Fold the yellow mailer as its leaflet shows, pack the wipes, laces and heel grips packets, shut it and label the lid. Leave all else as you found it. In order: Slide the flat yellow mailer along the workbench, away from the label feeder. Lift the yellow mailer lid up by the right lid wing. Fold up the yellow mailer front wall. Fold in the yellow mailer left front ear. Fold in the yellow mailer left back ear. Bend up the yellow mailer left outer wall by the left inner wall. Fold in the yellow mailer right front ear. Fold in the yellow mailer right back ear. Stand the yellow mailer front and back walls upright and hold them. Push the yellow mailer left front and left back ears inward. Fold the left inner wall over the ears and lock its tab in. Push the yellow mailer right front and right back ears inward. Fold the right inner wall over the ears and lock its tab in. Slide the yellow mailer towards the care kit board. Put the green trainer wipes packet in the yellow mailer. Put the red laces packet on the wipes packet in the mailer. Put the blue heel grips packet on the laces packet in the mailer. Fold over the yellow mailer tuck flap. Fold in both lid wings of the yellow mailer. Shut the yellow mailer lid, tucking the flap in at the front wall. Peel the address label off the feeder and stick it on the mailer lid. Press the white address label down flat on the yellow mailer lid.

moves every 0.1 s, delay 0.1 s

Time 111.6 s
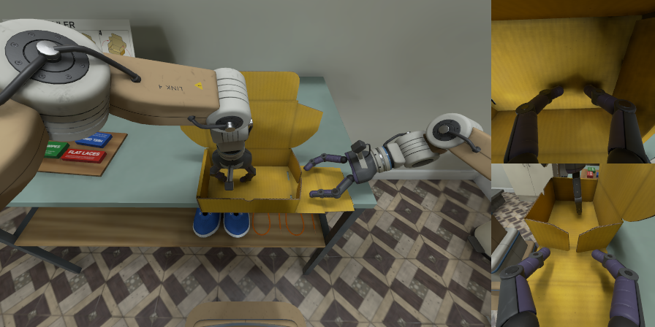C550 R543615335412547500500500600069t500454646i500540647e612565282 L491622339499598518400499500027t500524644i500480644e451527300 E500550

R480498499t500497500 L502505498t500504502i500490503
R475498499 Lt500512505
R478498499501500501500 Lt500516506
R488498499 Lt500516505i500486504
Lt500517505i500487504
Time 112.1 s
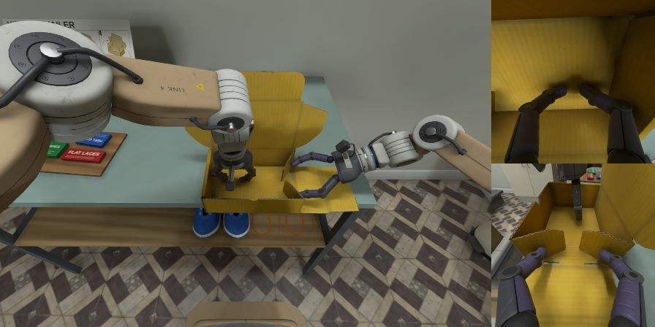C550 R533615335412547500500500600084t500450646i500550647e609567283 L492622339500598518400500500019t500518643i500482644e451528300 E500550

R499499499 L498499499500500500500t500518505i500486504
Rt500499500 Lt500519505i500486504
Lt500514503i500489502
Rt500499499
Ri500501500 Lt500508501i500494501
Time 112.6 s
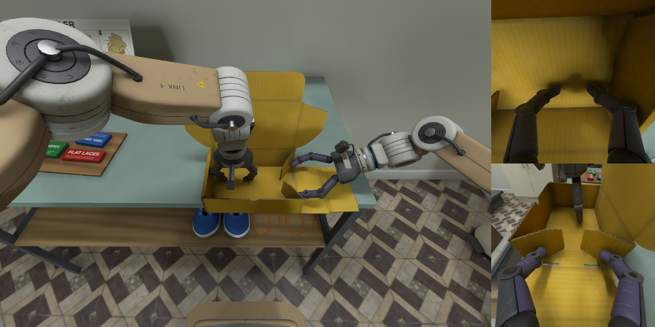C550 R533615335411547500500500600083t500450646i500550647e609568282 L492621339500598518400500500043t500531647i500471647e451527300 E500550

L497503498t500506501i500496501
R496498499500500499500 L496506498t500504501i500498501
R490498499t500498500i500503500 L495508497499501499500t500503501i500499501
R482498499 L496509497t500502500i500500501
R476499499t500498501 Lt500502500i500502500
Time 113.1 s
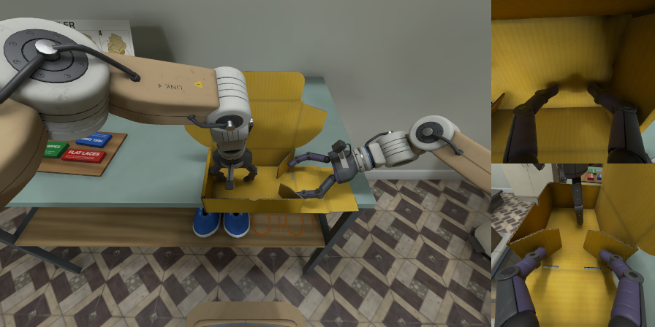C550 R531615335412547500500500600085t500449645i500550647e608568283 L492621339500598518400500501046t500531647i500468647e450527300 E500550

R475500499 Lt500501500i500503500
R477501499 Lt500499500i500504500
R480501499 L496508497t500498500
R484500500 Lt500497500i500506500
R491500499 Lt500496500i500507500
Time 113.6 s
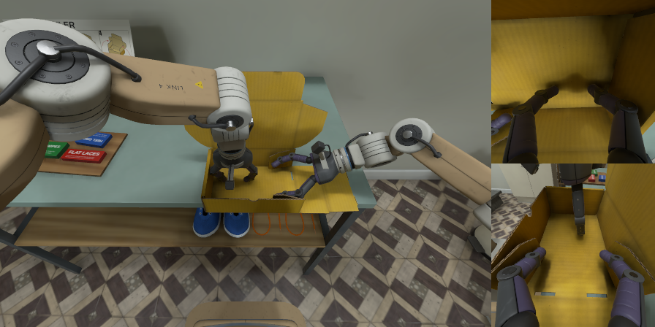C550 R520615335412547500500500600087t500448646i500551647e603571285 L492621339500598518400500500046t500531647i500469647e451527300 E500550

R497499499 Lt500495500i500508500
Lt500494500i500509500
R504498499t500502500i500499500 Li500510500
R517497499t500506500i500493500 Lt500493499i500512500
R531496499t500512500i500483500 Lt500492499
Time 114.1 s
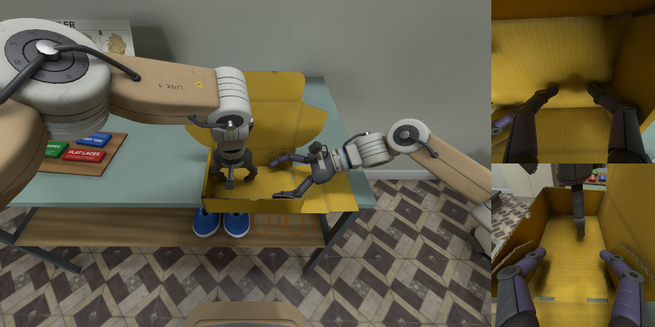C550 R520615335412547500500500600085t500449646i500551647e602572285 L492621339500598518400500501044t500530647i500469647e451527300 E500550

R536496499t500521498i500470496 Li500513499
R536497498t500530494i500458489 Lt500494499
R536498499t500522495i500470491 Li500513499
R533497499t500509498i500487496 Lt500494499i500513498
R529493499t500493502i500508504
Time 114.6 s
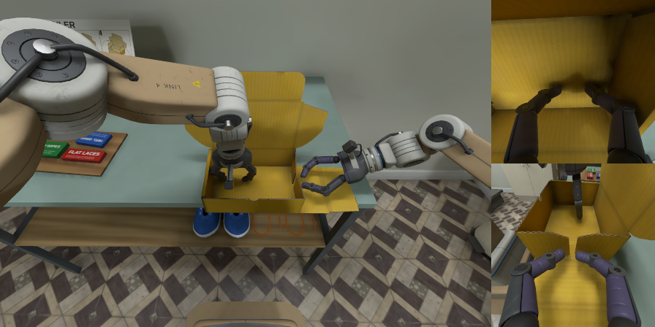C550 R540615335412547501501500600011t500481642i500509639e610567282 L492621339501598518400501501036t500527646i500474647e450527300 E500550

R523489498t500489504i500519507
R519488498502500500500t500481504i500529507
R519490497506499500500t500491502i500517504e514489493 Li500501500
R515494494516496500500t500492501i500513502 Lt500497500i500499501
R513496491524493500500t500500499i500503500 Lt500498500i500497501
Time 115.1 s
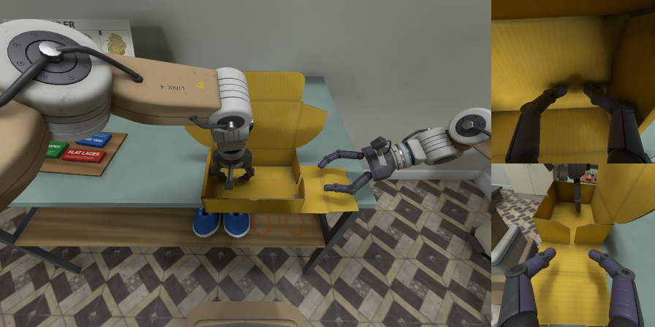C550 R552610334412547503500493600053t500464646i500533647e617561280 L491621339499598518400499501025t500524646i500483645e451527300 E500550

R512498490528493500500t500501500 Li500495501
R511499490529493500500t500501500i500498500 Lt500499500i500494501
R511498491528493500500t500507499i500489498 Li500492501
R511498491528494500500t500502500i500498500 Li500491502
R512499491528494500500t500513497i500483496 Lt500500501i500490502
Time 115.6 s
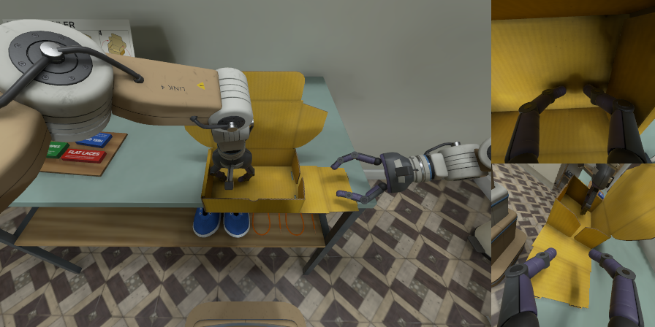C550 R559610330411543515487445582047t500467646i500531646e627562267 L491621339498598518400498501027t500524646i500481645e451528300 E500550

R513501488528494500500t500503501i500499501 Lt500501500i500490502
R514504483527496500500t500507499i500489498 Li500489502
R515506478527497500500t500498502i500503502 Lt500502501i500489503
R516507476527498500500t500503500i500495500 Li500489503
R516508476527498500500t500499501i500502502 Lt500502501i500488503
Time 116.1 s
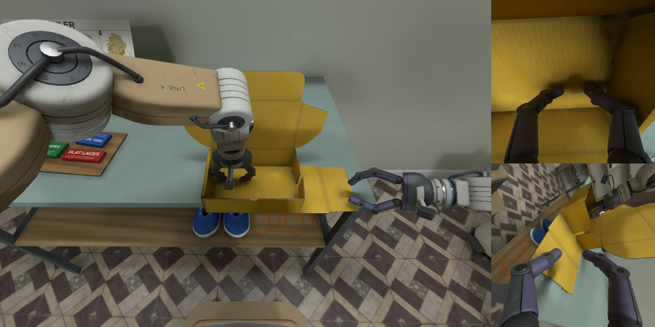C550 R567612322409533527481412543033t500473646i500523646e634561252 L491621339499598518400498501030t500524646i500478645e451528300 E500550

R517508476527498500500t500505499i500493499 Li500488503
R514511480523498501500t500500501i500501500 Lt500503501i500488503
R506519493514499501500t500505499i500493498 Li500487503
R496523505t500500501i500503501 Lt500504501
R486517510 Li500486503
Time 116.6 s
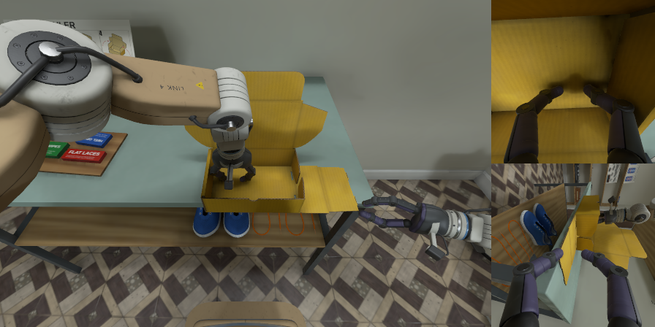C550 R573619315408520534481402507026t500477646i500519645e635562243 L491621340499598518400499501031t500524646i500477646e451528300 E500550

R481509509
R479502506 Lt500504501
R481498504 Lt500505501i500486503
R489497502
Li500485504
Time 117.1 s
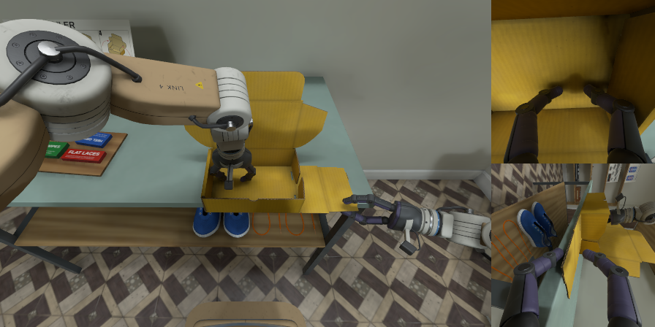C550 R564623319408520534481402507030t500476646i500523647e631569247 L491621340499598518400499501033t500525646i500476646e451528300 E500550

Lt500505501
hold
Lt500506502i500484504
hold
Li500483504
R500499500 Lt500506501
hold
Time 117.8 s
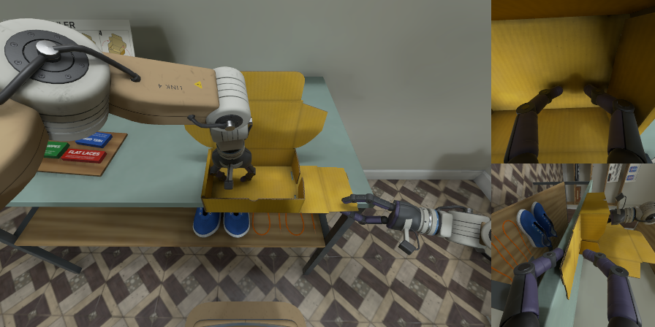C550 R564623319408520534481402507030t500476646i500523647e631569247 L491621340500598518400500501033t500525646i500476646e450527301 E500550

Lt500507501i500483503
Li500482503
hold
R498489500500499499500 Li500481503
R497477500500498499500 Lt500507501
R496469501500497498500 Li500480503
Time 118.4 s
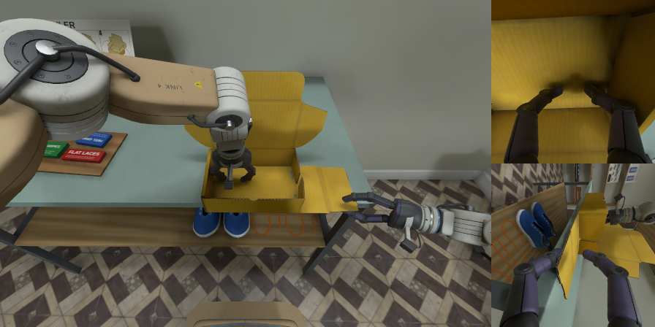C550 R564620319408521534480402507030t500476646i500523647e632568247 L491621340500598518400500501033t500526646i500476646e450527301 E500550

R494467502500497498500
R491468504499496498500t500501499
R488469505499495498500t500503499i500499500e503487510 Li500479503
R485471508500495499500e500490514
R484474511500495499500t500502499i500498500e496497517 Lt500508501
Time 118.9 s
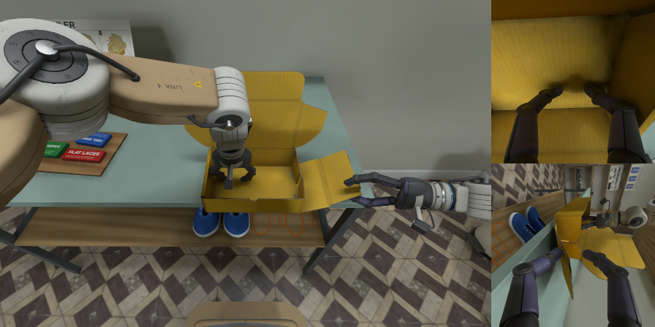C550 R560604321407525527476403507031t500475646i500523647e635560249 L491621340500598518400500501034t500526646i500476646e450527301 E500550

R483478514500494500500t500504499i500495499 Li500479503
R481480517500494500500t500506498i500492497 Lt500508502
R480482519500494501500i500492498
R480483520500494501500t500505499i500494498 Li500479503
R479485521501495503500
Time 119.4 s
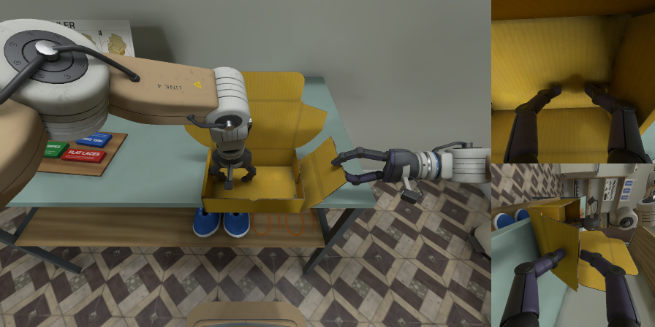C550 R551594330404524517476403505018t500481645i500515645e631560260 L491621340500598518400500501036t500526646i500473646e450528301 E500550

R477488520501496505500t500497502i500507502 Li500481503
R475490521501497506500i500508502
R473491520501497507500t500496502i500508502 Li500482503
R471494514501497509500i500503501
R469498506501498511500 Li500483503
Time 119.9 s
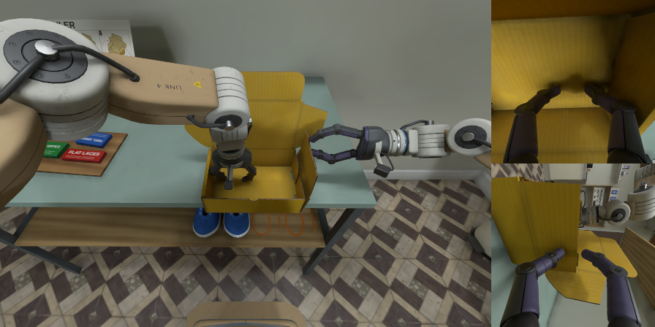C550 R538589341401514510486401502027t500478647i500522647e620563276 L491621339500598518400500501037t500526646i500472647e450527300 E500550

R478508501501498508500i500499500
R494519499501497501500t500499500i500500499
R502519499501497491500t500497500i500501500 Li500484504
R500511500501499483500t500494501
R497505500502499478500t500492501 Li500485504
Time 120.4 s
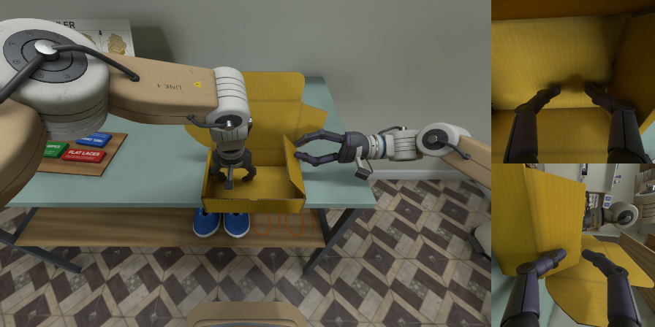C550 R533595342401513504487401499024t500482645i500522646e612565282 L491621339501598518400500501037t500526646i500473647e450527300 E500550

R495502499502499477500t500490502i500502500
R494501499502500476500t500488502 Li500485503
R494501499502500477500t500487502i500502500
R495502499502500476500t500485502i500503500 Lt500507501
R494502499503501476500t500486502
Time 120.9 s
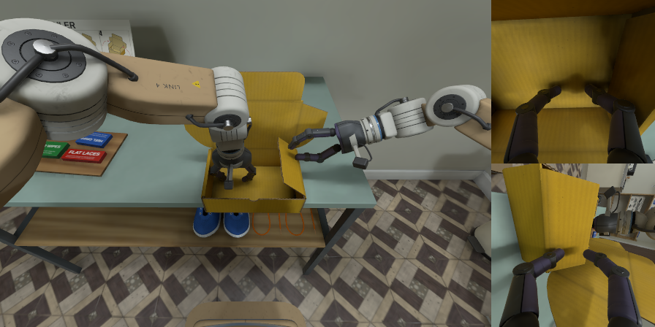C550 R531596342414551505449414495030t500477645i500524647e613554286 L492621340501598518400501501037t500527646i500473647e450527301 E500550

R494502499504502477500t500484502i500504500 Li500486503
R493502498505502478500t500484502
R493502498505503478500t500484502i500505500 Lt500506501i500486502
R494502498505503478500i500506500e480477516
R494504498506504477500t500486501i500509501e475479516
